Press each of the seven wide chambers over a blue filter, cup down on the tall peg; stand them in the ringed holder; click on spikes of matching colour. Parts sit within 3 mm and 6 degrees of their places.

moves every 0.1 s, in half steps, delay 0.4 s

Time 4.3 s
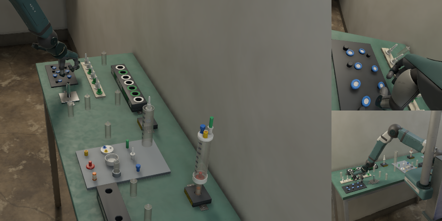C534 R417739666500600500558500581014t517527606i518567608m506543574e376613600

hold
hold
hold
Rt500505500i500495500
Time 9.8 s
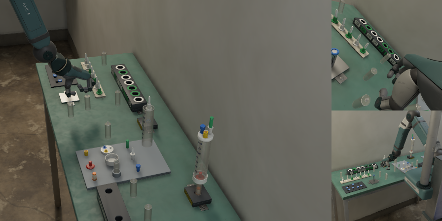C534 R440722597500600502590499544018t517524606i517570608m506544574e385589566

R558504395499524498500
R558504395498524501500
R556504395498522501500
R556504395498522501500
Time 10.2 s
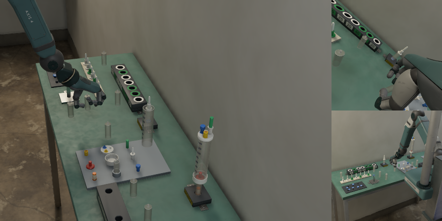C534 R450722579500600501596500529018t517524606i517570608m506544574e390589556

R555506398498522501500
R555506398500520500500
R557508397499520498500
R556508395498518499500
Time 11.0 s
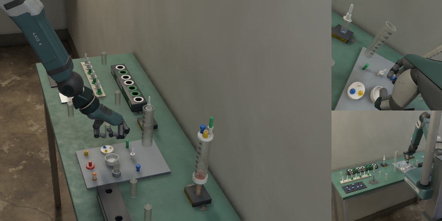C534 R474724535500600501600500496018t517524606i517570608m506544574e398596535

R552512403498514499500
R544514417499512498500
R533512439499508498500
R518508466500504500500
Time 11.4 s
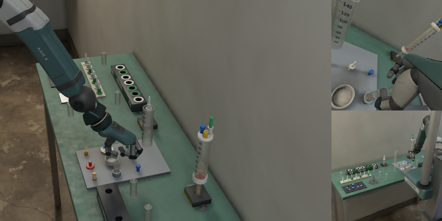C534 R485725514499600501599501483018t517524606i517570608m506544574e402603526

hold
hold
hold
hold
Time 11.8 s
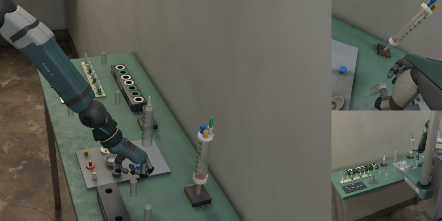C534 R493727500500600500597500476018t517524606i517570608m506544574e405611518

hold
R502502501500500500500
hold
R501502502
hold
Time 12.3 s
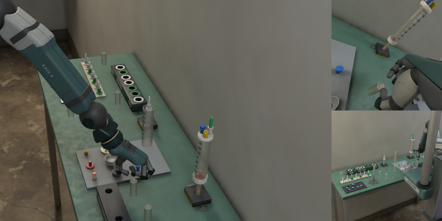C534 R493727498500600500597500475018t517524606i517570608m506544574e406612517

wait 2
R504516499
R504530499
R504538499
R502534501
R501522502
R501510502
hold
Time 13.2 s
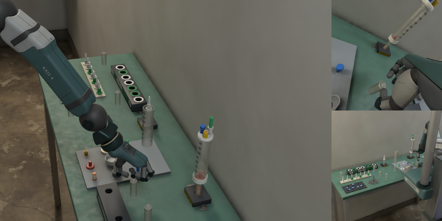C534 R493729498500600500597500475018t517524606i517570608m506544574e406614517

Rt501505500i501495500
hold
Ri500495500
Rt500502500i500495500
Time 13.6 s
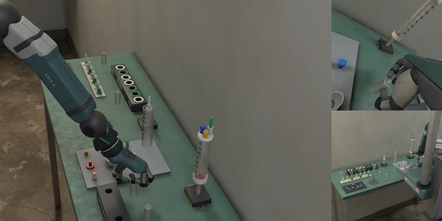C534 R493735498500600500597500475018t517524606i517570608m506544574e408617517

Ri500495500
Rt500502500i501495500
Rt500499499i500499499
Rt500502498i500498498m500500498
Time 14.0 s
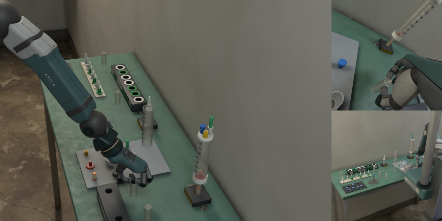C534 R493734498500600500597500475011t518529606i518565608m506544574e408617517

R502500501t500504498i500496497m500500497
R502484501i501496498m500500497
R500462506t501505499i501494498m500500497
R491444521500498500500m500500497
R482434538500494500500t500504499i501494498m500500497
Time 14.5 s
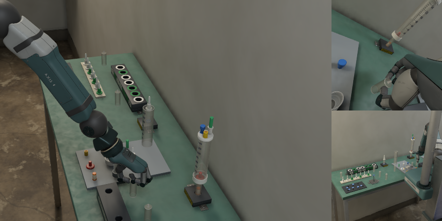C534 R493734498500600500597500475010t517528606i518562608m506544574e408617517

R471436560500490500500t500502499i501496498m500500497
R462442579500488500500i501495498m500500497
R454454589501486502500t500503498m500500497
R454462596501484502500t499503498i501494497m500500497
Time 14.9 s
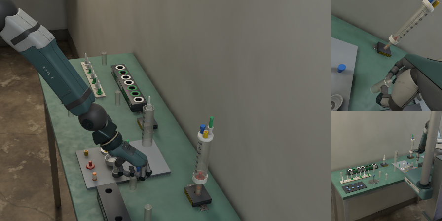C534 R492727500500600500597500476008t518530606i518562608m506544569e405611518

R453470598501484502500t499504498i501493497m500501498
R451476601501482502500m500501498
R449482601501482502500
R450484603501480502500
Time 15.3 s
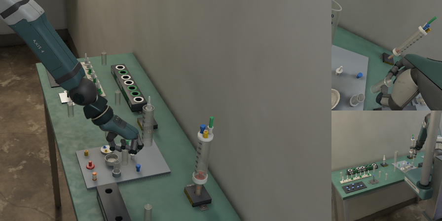C534 R484715514501600500599499483008t519531606i518562608m506544566e398597525

R450486603501480502500
R450490605500480500500
R450492605500478500500
R450494605501478502500
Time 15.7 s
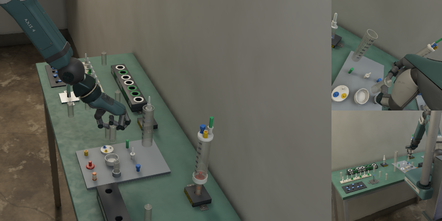C534 R475710531500600500600500494008t518531606i518562608m506545563e391587534

R450496603501478502500
R448498604501476502500
R448500606500476500500
R448502606502476499500
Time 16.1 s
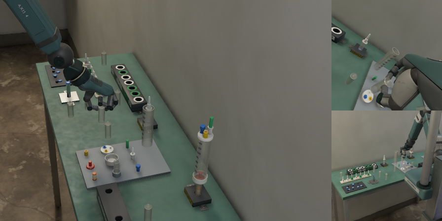C534 R463706554500600500599500511008t518531606i518562608m506545563e385582542

R448504606502476501500
R446506606501474502500
R446508604501474502500
R448510604500474500500
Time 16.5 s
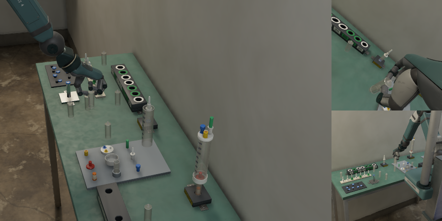C534 R452705575500600499596500528008t518531606i518562608m506545563e380579551

R448512604502474499500
R448514604502476501500
R447520602501476502500
R449524599501476502500
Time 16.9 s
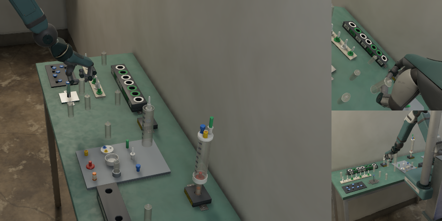C534 R441706596500600500589500545008t518531606i518562608m506545563e376579559

R458526582500480500500
R469522560502486499500
R482514534
Rt499502499i501494497
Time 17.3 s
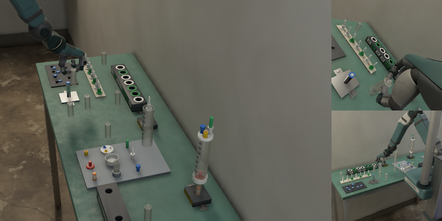C534 R430709616500600500580500560008t518531606i518562608m506545563e374581569

Rt499500500i501496498m500500501
Rm500500502
R502504499t500501499i501495497m500499503
R502510499501498498500t500504498i501493497m500500502
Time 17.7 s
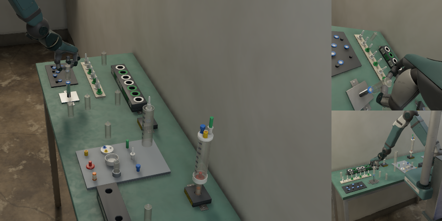C534 R423713629500600500573500568008t518531606i518562608m506545563e373584576

R504516499503498495500t500505497i501492496m500500499
R504520499t500506497
R504520499
R504526499m500500499
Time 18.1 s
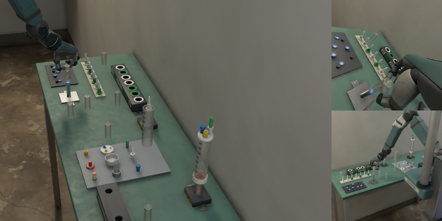C534 R423713629500600500573500568008t518530607i518562608m506544565e373585577

R502532499
R502544499
R501554498
R504552499
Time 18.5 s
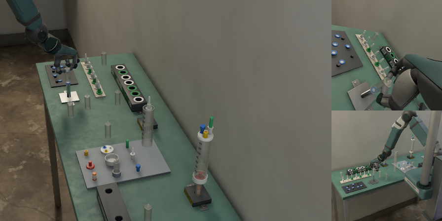C534 R423716629502600501573497569008t518530606i518562608m506544564e374587578

R504540499t500504498i501493497
R502522499t500501499i500498499
Rt500499500i500501500
Rt500496501i500503500
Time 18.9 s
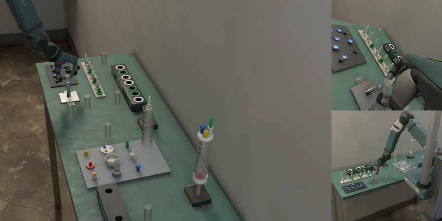C534 R423723629502600501573497569008t518531607i518562608m506545563e378593582

R504502499t499494501i499505500
R504502499t499494501i499506499m500499505
Rt499499499i499504499m500499507
Rt500501499m500499507
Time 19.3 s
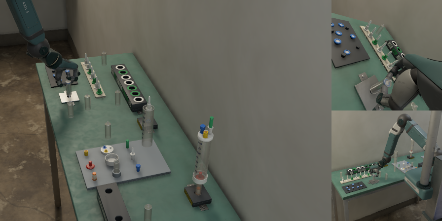C534 R423730629502600501573497569009t518530607i518563608m506545563e380597584

R502498499i500499500m500500506
R502486499499500502500i500499500
R502474499497502505500
R502478499m500500501
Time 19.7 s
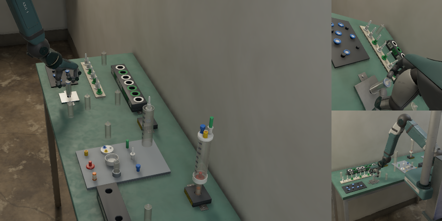C534 R423730629502600501573497569017t517524607i517569608m506543568e380597584

R502492499499500502500
hold
Rt500505500i500495500
hold
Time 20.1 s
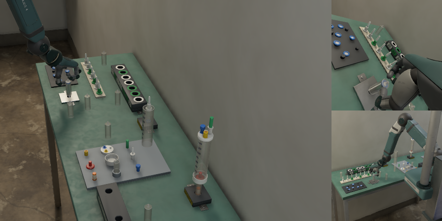C534 R423727629501600501573499568015t517526607i517568608m506543573e379594582

Ri500495500
Ri500495500
Rt500501500
Rt500502500i500497500
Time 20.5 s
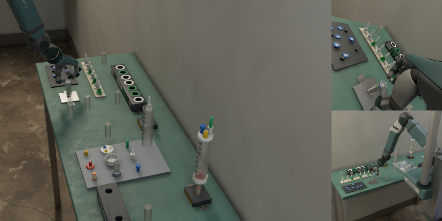C534 R423726629500600500573500568014t517527607i517567608m506543574e379593582

Rt500503500
Rt500500499i500498499
Rt501505497i501494497m500500498
Rt500501499i500498499m500500501
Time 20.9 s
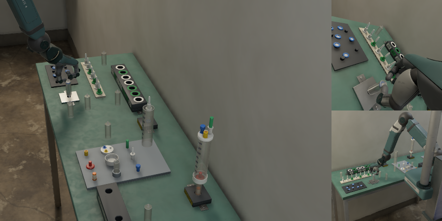C534 R423726629500600500573500568006t517531607i518561608m506543574e379593582

Rt501505498i501495498m500500499
R502508499t500499502i499503502m500500501
R501516498
R501520498
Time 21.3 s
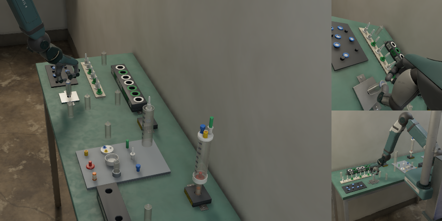C534 R423726629500600500573500568003t517533606i518559608m506543574e379593582

R501520498
R501528498i500503501
R501532498i499503502
R501532498i499504503
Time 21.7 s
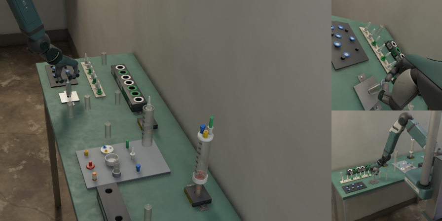C534 R423727629500600500573500568000t518535606i519557607m507543574e379594582

R501530498
Rt501503501i500499502m500500499
Rt502507499i501495500m500500497
R501526498t502509498i501493499m500500498
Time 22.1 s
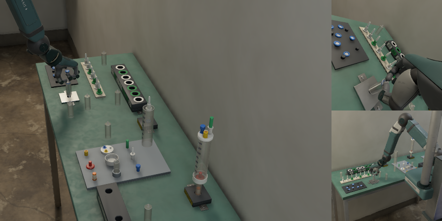C534 R423728629501600501573499568000t517536604i519558605m507543574e380595583

R501510498t501502501i500499501
R504492499501504504500t500493504i498508503m500500501
R506488500513520509500t499486504i498514504m500500502
R506488498525538516500t499487502
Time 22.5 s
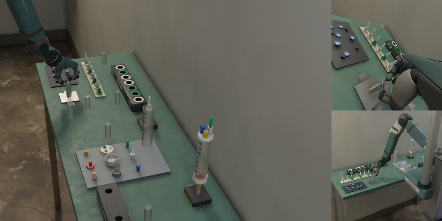C534 R423728629501600501573499568000t517537603i519557604m507543573e380595583

R503492495534550520500t499491501m500500502
R503496497541556520500
R501502498548556518500
R501506498554552514500t500499500
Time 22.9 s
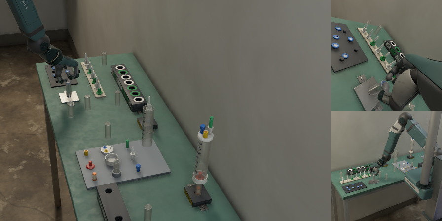C534 R423727629498600504577499564005t518533606i518563607m507543573e379594582

R501510496557548511500
R503514497560544508500
R501524498560536506500
R501538498555528503500t500501500i500499500
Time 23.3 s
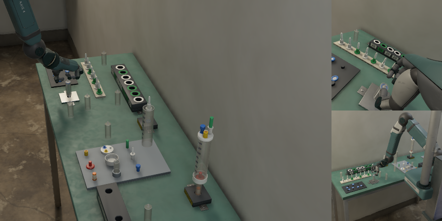C534 R422725630492594534595497530017t517524607i517570608m507543574e380595582

R501552498540518501500
R503562497523510500500
R503554497
R503540497t500505500i500495500
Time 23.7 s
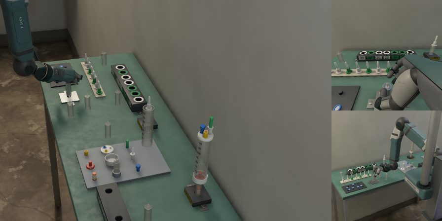C534 R422727631503571570600498498018t517524606i517570608m507543574e386605586

R503522497
Rt501504500i501495500
Rt501502500i501495500
Ri501495500
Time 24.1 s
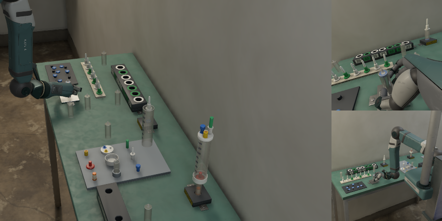C534 R423737631509556583599500489017t517525606i517569608m507543574e391623591

Rt500498499i500499499
Rt500501498i500498498m500500498
Rm500500497
Rt500504499i500497499m500500497
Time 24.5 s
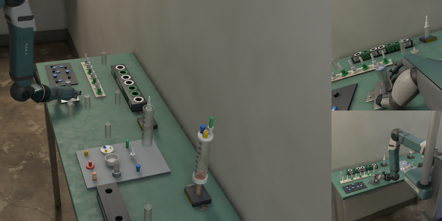C534 R423740631509556582599500489010t517529607i518564608m507543574e392625591

Rm500500497
Ri501496499m500500497
Rm500500497
Rm500500497
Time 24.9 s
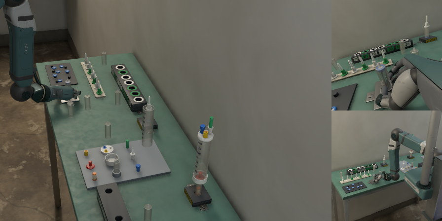C534 R423740631509556582599500489009t518529606i518561607m507543573e392625591

R502500501m500500497
R502488501
R502474499m500501498
R502456499
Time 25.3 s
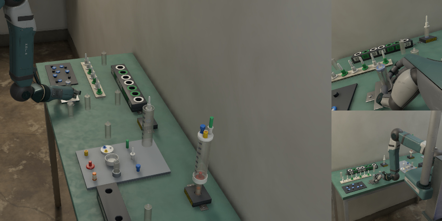C534 R423740631509556582599500489008t518530606i518562608m507543568e392625591

R502446499
R502448499
R501458498
R502474491
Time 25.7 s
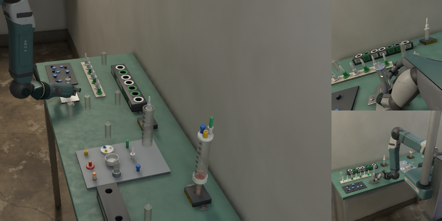C534 R423736631509556582599500489008t518530606i518562608m507544566e391622591

R501488481500502500500
R499500475500504500500
R500508477
R501514487500502500500
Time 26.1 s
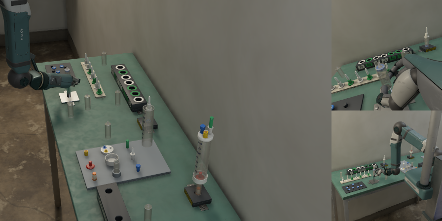C534 R423726631509556582599500489008t518530606i518562608m507544565e389612588

R501518498
R505512511501498502500
R506502523
R506496529500496500500
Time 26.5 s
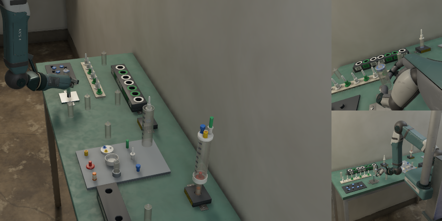C534 R422726626511556582599500487008t518530606i518562608m507544565e389611586

R505498532500494500500
R506502529
R506504523500496500500
R505508517
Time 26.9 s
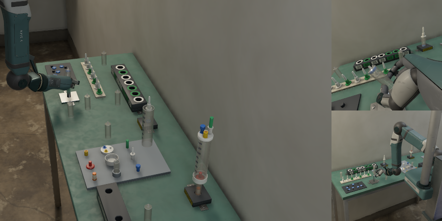C534 R423727629510556582599500488008t518531606i518562608m507544565e389612587

R504510513
R503510510
R504508505
R503496503500500500500
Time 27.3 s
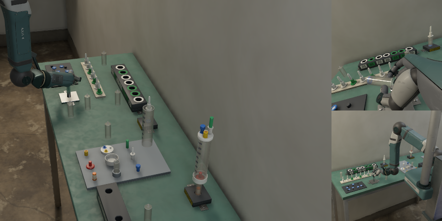C534 R423727634508556582600500491008t518531606i518562608m507544565e388612589

R504486505
R504488505
R502496501500500500500
hold
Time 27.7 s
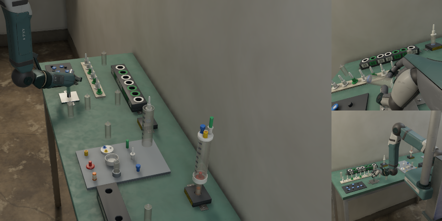C534 R423728636507556583600500492008t518531606i518562608m507544565e388614590

hold
R519486495490496493500
R539472491479492483500
R565468486465488472500
R584474481452482463500
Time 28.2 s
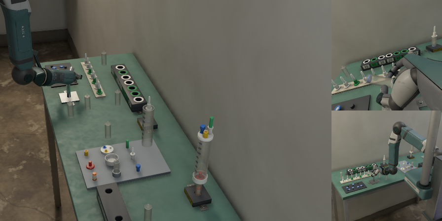C534 R423726637507556583600500492008t518531606i518562608m507544565e387612590

R590480481445478459500
R586486482443476460500
R582490481442474462500
R578494482442472462500
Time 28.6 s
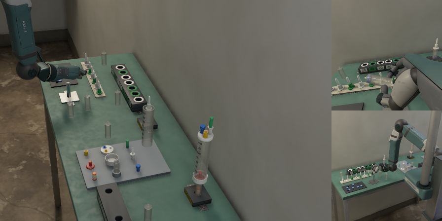C534 R428722636509563577600491496008t518531606i518562608m507544565e387606585

R576496483442470464500
R575500485442468464500
R574502484442468464500t500501500i501495497m500500499
R574504484443468466500
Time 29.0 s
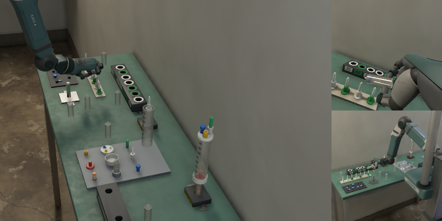C534 R446719631520584550592467520008t518531606i518562608m507544565e389602579

R578506482441468468500
R582508481441468468500
R585512478441468468500
R587516478444468470500
